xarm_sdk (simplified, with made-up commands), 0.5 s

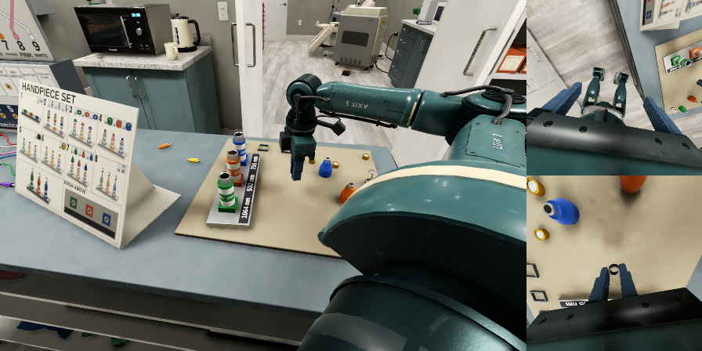R 368 -485 71, 1 0 -100, -76 65 0, 19. L 352 7 401, 0 0 -100, 0 -100 0, 110. Base. Head -47 38. Camera 88 -63 452, 54 -58 -62, -73 -68 0
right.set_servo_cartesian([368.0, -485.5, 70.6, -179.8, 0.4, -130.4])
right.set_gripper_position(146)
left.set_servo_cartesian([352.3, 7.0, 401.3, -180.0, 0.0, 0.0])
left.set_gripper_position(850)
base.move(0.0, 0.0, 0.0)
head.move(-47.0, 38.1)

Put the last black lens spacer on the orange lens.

right.set_servo_cartesian([453.6, -416.3, 135.9, -179.9, 0.4, -123.9])
right.set_gripper_position(100)
left.set_servo_cartesian([352.5, 7.1, 401.2, -180.0, 0.0, 0.0])
base.move(0.1, 0.0, 0.0)
